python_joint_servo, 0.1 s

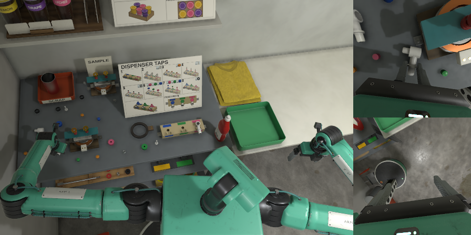R joints 53 111 -37 134 -69 94 -151, 308 -463 341, 0 0 -100, 0 -100 0, 110. L joints 64 92 -93 91 -89 50 -16, 435 681 37, 19 0 -98, -24 -97 -4, 25. Torso joints 726. Base. Camera -196 209 1453, 52 -8 -85, 0 -100 10
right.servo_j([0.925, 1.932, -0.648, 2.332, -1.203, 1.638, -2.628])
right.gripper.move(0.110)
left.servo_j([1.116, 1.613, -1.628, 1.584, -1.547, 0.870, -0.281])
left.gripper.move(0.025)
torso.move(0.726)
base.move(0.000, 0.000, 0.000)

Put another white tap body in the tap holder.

left.servo_j([1.113, 1.597, -1.617, 1.536, -1.480, 0.913, -0.510])
left.gripper.move(0.019)
